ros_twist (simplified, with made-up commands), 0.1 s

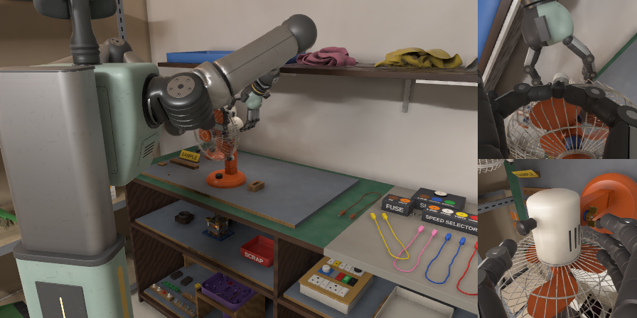R 655 -244 1066, 31 57 -76, -38 -66 -65, 92, tips 0 -56 145, 23 54 147, 0 54 147, -23 54 147. L 527 -224 1111, 87 -49 -1, -25 -43 -87, 10, tips 0 15 129, 23 -89 140, 0 -12 130, -23 -78 145. Base. Camera -760 -526 1369, 93 19 -31, 19 -98 -2

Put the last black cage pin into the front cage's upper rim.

right_twist: {linear: {x: 0.000, y: 0.000, z: 0.000}, angular: {x: 0.00, y: 0.00, z: 0.00}}
right_gripper: {position: 0.092}
right_thumb: {thumb_x: 0.000, thumb_y: 0.000, thumb_z: 0.000}
right_index: {index_x: 0.000, index_y: 0.000, index_z: 0.000}
right_middle: {middle_x: 0.000, middle_y: 0.000, middle_z: 0.000}
right_ring: {ring_x: 0.000, ring_y: 0.000, ring_z: 0.000}
left_twist: {linear: {x: 0.000, y: 0.000, z: 0.000}, angular: {x: 0.00, y: 0.00, z: 0.00}}
left_gripper: {position: 0.000}
left_thumb: {thumb_x: 0.000, thumb_y: 0.000, thumb_z: 0.000}
left_index: {index_x: 0.000, index_y: 0.000, index_z: 0.000}
left_middle: {middle_x: 0.000, middle_y: 0.000, middle_z: 0.000}
left_ring: {ring_x: 0.000, ring_y: 0.000, ring_z: 0.000}
cmd_vel: {linear: {x: 0.000, y: 0.000}, angular: {z: 0.00}}
